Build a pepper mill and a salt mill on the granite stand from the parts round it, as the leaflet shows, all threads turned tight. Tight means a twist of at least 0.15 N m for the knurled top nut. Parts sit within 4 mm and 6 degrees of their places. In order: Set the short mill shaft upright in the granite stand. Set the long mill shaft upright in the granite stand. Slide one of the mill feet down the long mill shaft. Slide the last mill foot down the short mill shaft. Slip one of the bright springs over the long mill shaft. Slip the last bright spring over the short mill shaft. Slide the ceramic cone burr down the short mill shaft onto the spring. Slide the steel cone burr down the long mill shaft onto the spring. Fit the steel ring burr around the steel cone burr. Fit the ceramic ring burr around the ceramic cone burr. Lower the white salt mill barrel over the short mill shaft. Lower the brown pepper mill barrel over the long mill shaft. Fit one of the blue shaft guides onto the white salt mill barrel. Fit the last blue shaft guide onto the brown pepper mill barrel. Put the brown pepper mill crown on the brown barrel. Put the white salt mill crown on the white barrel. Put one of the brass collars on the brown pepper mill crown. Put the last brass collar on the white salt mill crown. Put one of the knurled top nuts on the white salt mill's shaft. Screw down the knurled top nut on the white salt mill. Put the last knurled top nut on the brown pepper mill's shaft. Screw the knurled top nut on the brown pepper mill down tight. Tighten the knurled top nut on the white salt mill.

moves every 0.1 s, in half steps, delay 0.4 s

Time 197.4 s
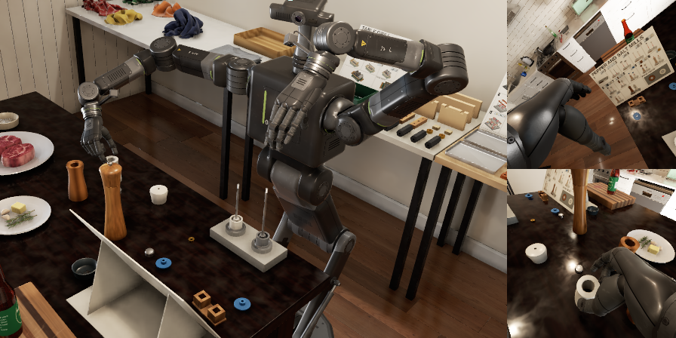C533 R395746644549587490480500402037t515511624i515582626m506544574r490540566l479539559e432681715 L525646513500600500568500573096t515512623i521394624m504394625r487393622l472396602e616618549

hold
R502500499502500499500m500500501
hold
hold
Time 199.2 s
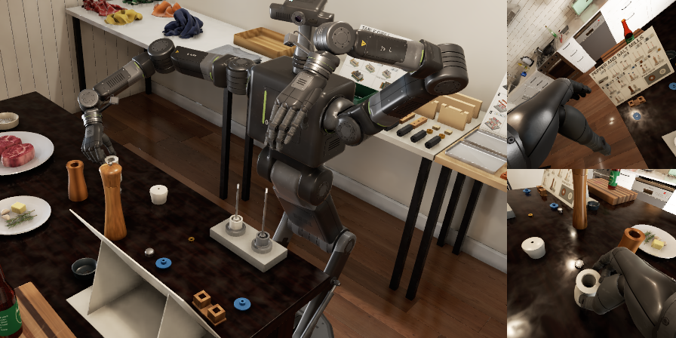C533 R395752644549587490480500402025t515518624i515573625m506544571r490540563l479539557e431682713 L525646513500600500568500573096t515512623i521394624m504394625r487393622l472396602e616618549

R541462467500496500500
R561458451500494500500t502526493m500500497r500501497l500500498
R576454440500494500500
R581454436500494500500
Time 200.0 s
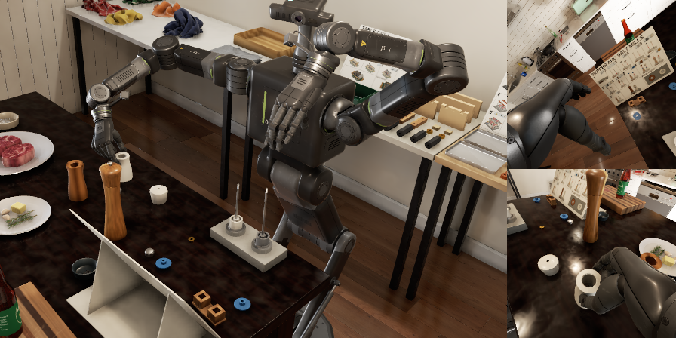C533 R410740632549587492484501401025t516519624i514573625m506544564r490541557l479540552e434680718 L525646513500600500568500573096t515512623i521394624m504394625r487393622l472396602e616618549

R583454435500494500500
R585454432499492498500e478488467 Le500500500
R585454432499492498500e475484460
R585454432500492500500e472482455
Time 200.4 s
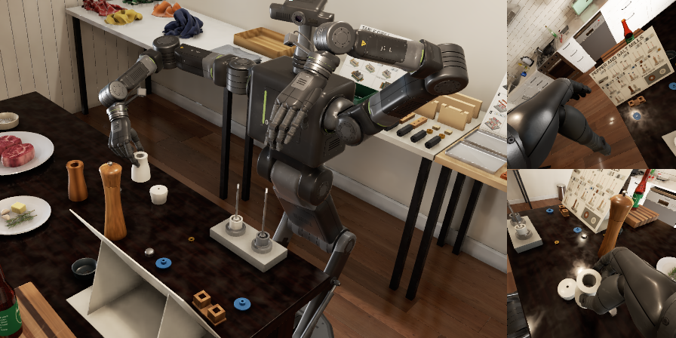C533 R427731619549587494488500401025t515519624i514573625m506545563r490542556l478541551e433679717 L525646513500600500568500573096t515512623i521394624m504394625r487393622l472396602e616618549

R583456435500494500500e471484449
R583454435500494500500e471476440
R583452435497492499500
R583454435500492500500
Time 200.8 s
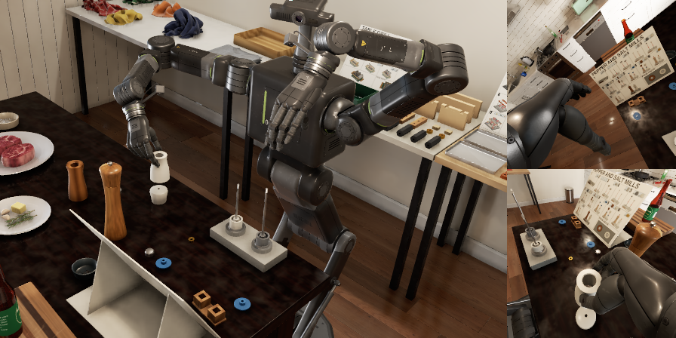C533 R444722606550587497493500400025t515519624i514573625m506545563r490542556l478541551e428677708 L525646513500600500568500573096t515512623i521394624m504394625r487393622l472396602e616618549

R583456435500494500500
R583454435500494500500
R584454437499494498500e489456407
R582454438497494499500e497448406
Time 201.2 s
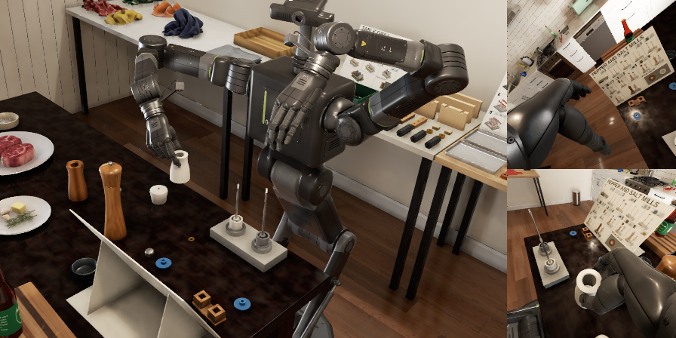C533 R459714595550586499498500400025t515519624i514573625m506545563r490542556l478541551e424673698 L525646513500600500568500573096t515512623i521394624m504394625r487393622l472396602e616618549

R575460442498496501500e503454410
R564466452500496500500e505466424
R547474465e507474442
R529488479499498498500
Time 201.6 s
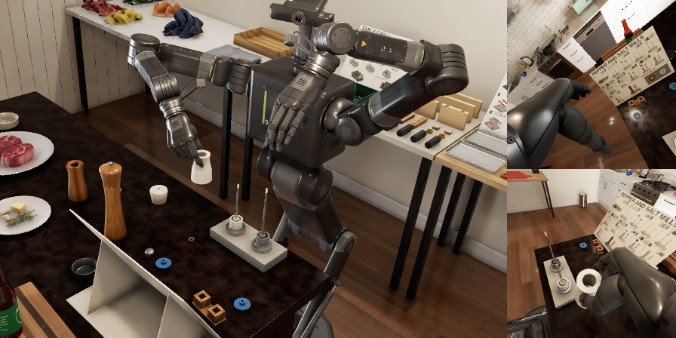C533 R478704580550586502503500400025t515519624i514573625m506545563r490542556l478541551e420663675 L525646513500600500568500573096t515512623i521394624m504394625r487393622l472396602e616618549

R514500491
hold
R499500503498500501500
hold
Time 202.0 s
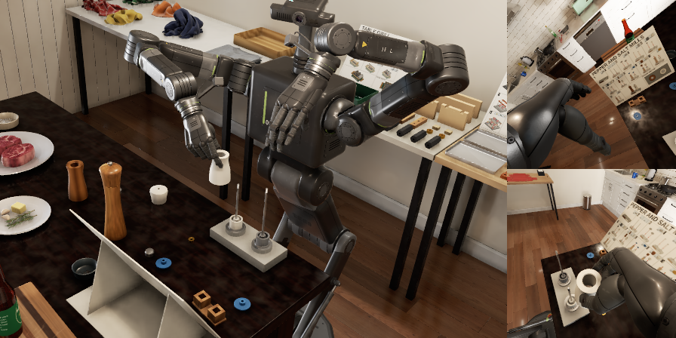C533 R488699572550587503505501400025t515519624i514573625m506545563r490542556l478541551e421658663 L526646512500600500568500573096t515512623i521394624m504394625r487393622l472396602e616618549

hold
hold
hold
hold
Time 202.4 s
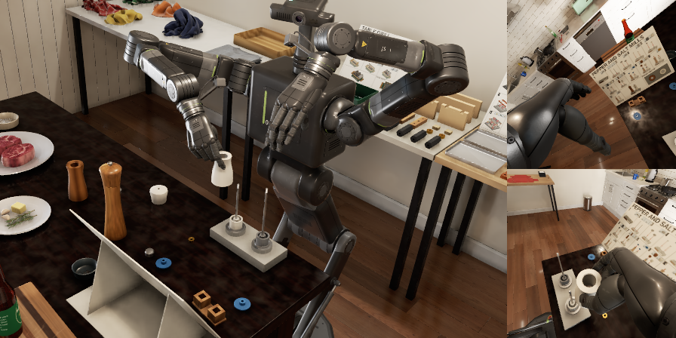C533 R489700571550586503506500400025t515519624i514573625m506545563r490542556l478541551e421657661 L525646512500600500568500573096t515512623i521394624m504394625r487393622l472396602e616618549

R499500504
hold
hold
R499498503
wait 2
R505498502
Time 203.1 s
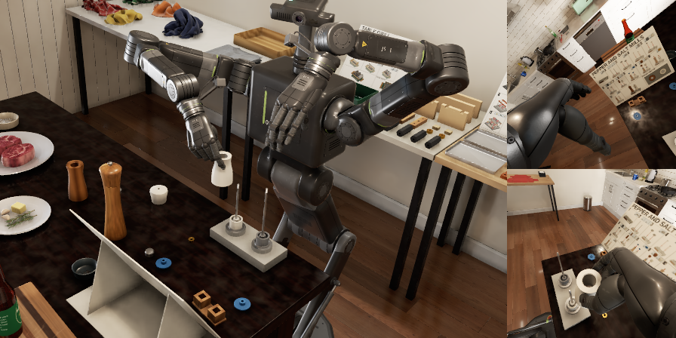C533 R489700572550586503505500400025t515519624i514573625m506545563r490542556l478541551e421657662 L525646512500600500568500573096t515512623i521394624m504394625r487393622l472396602e616618549

R514498504
R528498503
R541500503
R546504503
R546510505
R531524504t500526493i504473492r500501500
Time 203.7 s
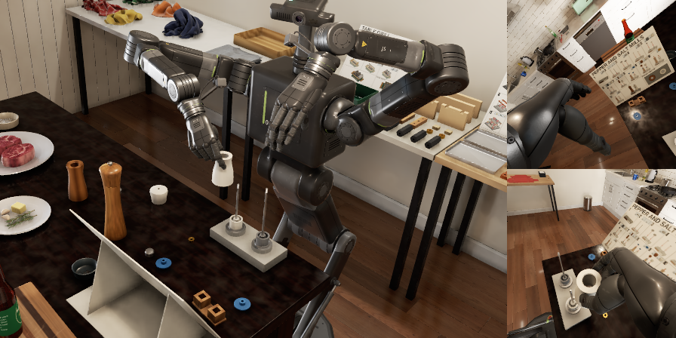C533 R491700572550586503505500400025t515519624i514573625m506545563r490542556l478541551e421656661 L525646512500600500568500573096t515512623i521394624m504394625r487393622l472396602e616618549

R516544503e502504482
R501564502e497518486
R499580503
R499586503
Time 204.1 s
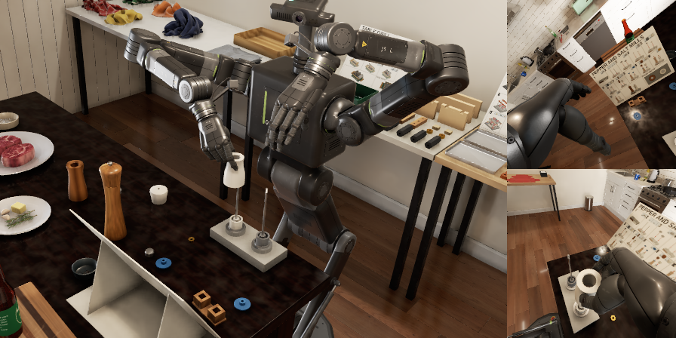C533 R498701572550587503506500400025t515519624i514573625m506545563r490542556l478541551e423654657 L526646512500600500568500573096t515512623i521394624m504394625r487393622l472396602e616618549

R499588503
R499580503t503526494
R499568503e497546486
R499552503
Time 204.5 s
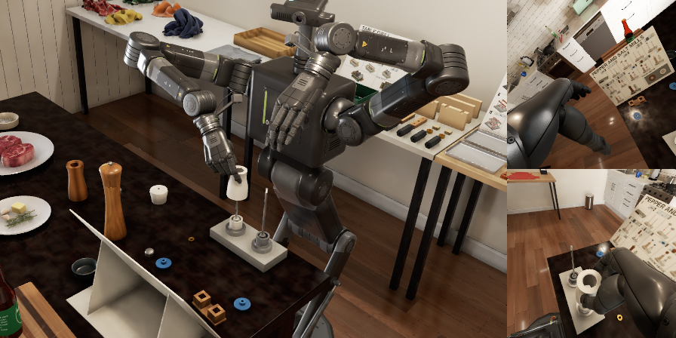C533 R501716573550586503506500400025t513519624i514573625m506545563r490543556l478541551e422660652 L526646512500600500568500573096t515512623i521394624m504394625r487393622l472396602e616618549

R499538503
R501528502
R501524502
R499524503
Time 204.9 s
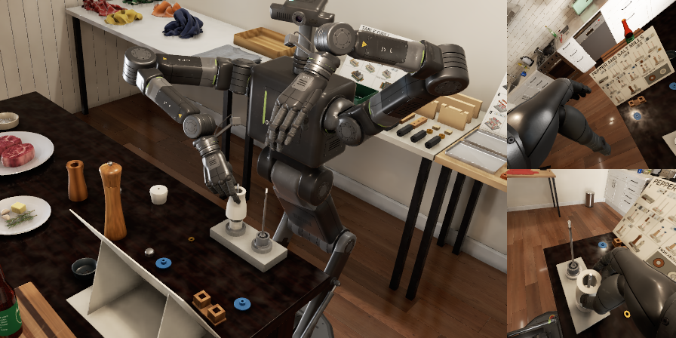C533 R500731573550586503506500400025t513518624i514573625m506545563r490543556l478541551e421670649 L525646512500600500568500573096t515512623i521394624m504394625r487393622l472396602e616618549

R499522503
R498512501
Rt504526493
hold
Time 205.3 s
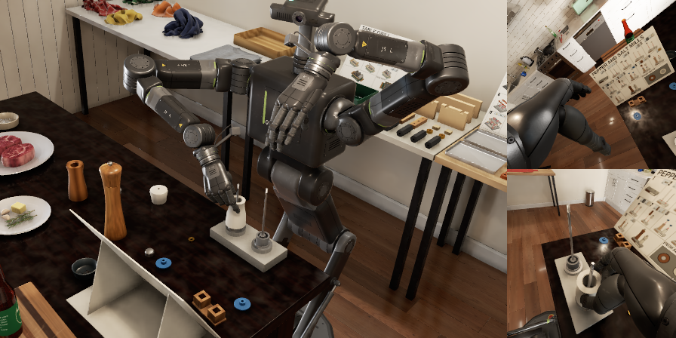C533 R501738573550586503506500400025t513518624i514573625m506545563r490543556l478541551e421675649 L526646512500600500568500573096t515512623i521394624m504394625r487393622l472396602e616618549

R501500502
hold
Rt501519497i503481496
Rt500505499i501494499
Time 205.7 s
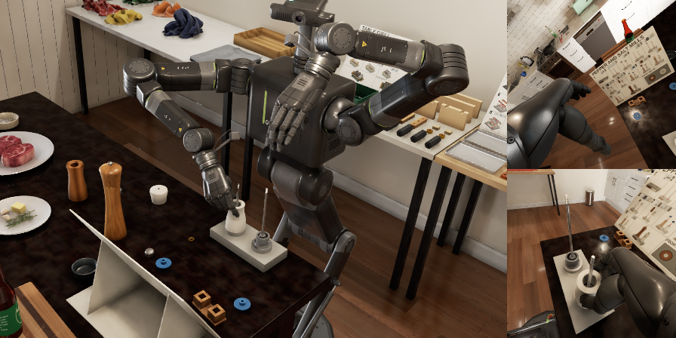C533 R500740573550586503506500400025t514518624i514573625m506545563r490543556l478541551e421676649 L526646512500600500568500573096t515512623i521394624m504394625r487393622l472396602e616618549

Rt500499500i500501500
Rt500499500i500501500
Rt500499500i500502500
Rt500498500i500502500
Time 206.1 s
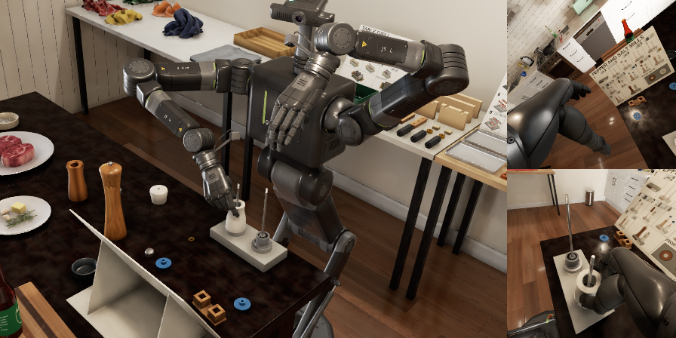C533 R500740573550586503506500400026t514518624i514573625m506545563r490543556l478541551e421676649 L525646512500600500568500573096t515512623i521394624m504394625r487393622l472396602e616618549

Rt500495500i500506500m500499502r500499502l500499501
Rt500494500i500506500m500499506l500499504
Rt501497500m500498507r500498506l500499503
Ri501502500m500499507r500499504l501499505
R499498503m500500505l501500503
R494490502m500501504r500500502l500500503
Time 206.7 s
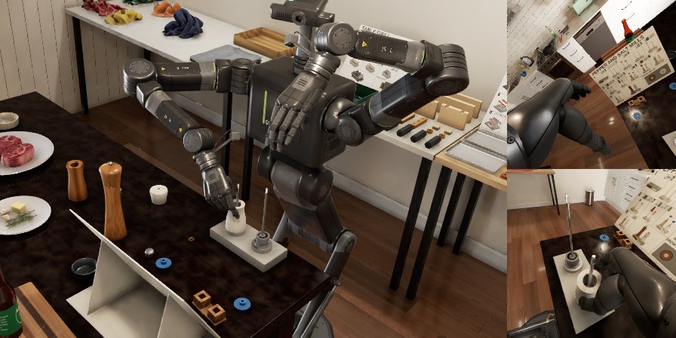C533 R501740573550586503506500400034t514513624i514579625m506544564r490542557l478541551e421676649 L526646512500600500568500573096t515512623i521394624m504394625r487393622l472396602e616618549

R490478501r500500502l500500502
R483458500r500500502
R470446504r500500502l501500501e500438525
R444450515500506500500r500500502l501500501e499442551
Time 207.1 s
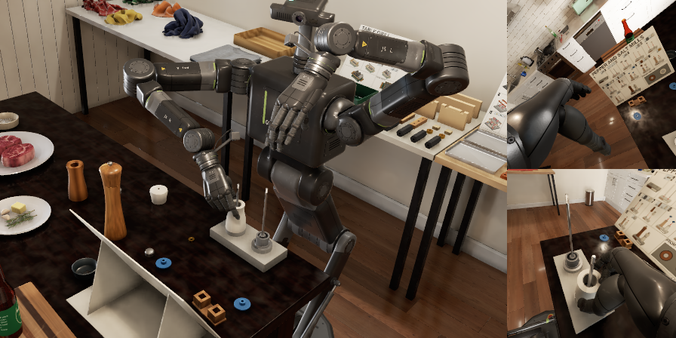C533 R500740573550586503506500400037t515511624i515583625m506543573r490541562l478540557e421676649 L526646512500600500568500573096t515512623i521394624m504394625r487393622l472396602e616618549

R419466528500512500500
R404482542500518500500l500499501
R394492548500518500500
R392496550500518500500
